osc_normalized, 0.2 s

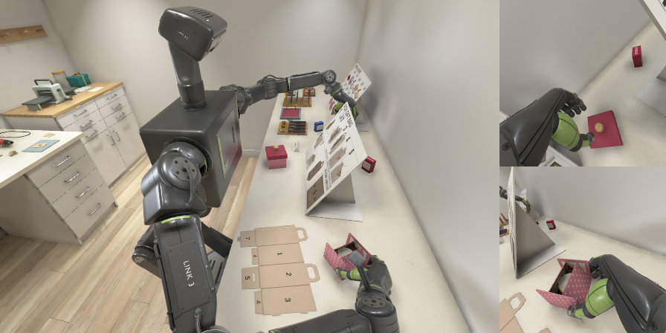R 462 -159 36, -38 61 -69, 85 53 0, 76, tips 15 5 125, 20 96 125, 4 96 126, -12 92 122, -28 94 108. L 515 586 122, 2 -1 -100, -98 22 -2, 46, tips 15 -17 124, 21 -77 125, 4 -78 126, -13 -78 122, -28 -80 109. Base. Camera 297 -545 641, -20 78 -59, 98 20 -7

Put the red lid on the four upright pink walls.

[0.000, 0.000, 0.000, 0.000, 0.000, 0.000, -0.28, 0.000, 0.000, 0.000, 0.000, 0.000, 0.000, 0.000, 0.000, 0.000, 0.000, 0.000, 0.000, 0.000, 0.000, 0.000, -0.026, 0.029, -0.192, -0.004, 0.010, 0.017, 0.04, 0.000, 0.000, 0.000, 0.000, 0.000, 0.000, 0.000, 0.000, 0.000, 0.000, 0.000, 0.000, 0.000, 0.000, 0.000, 0.000, 0.000, 0.000]
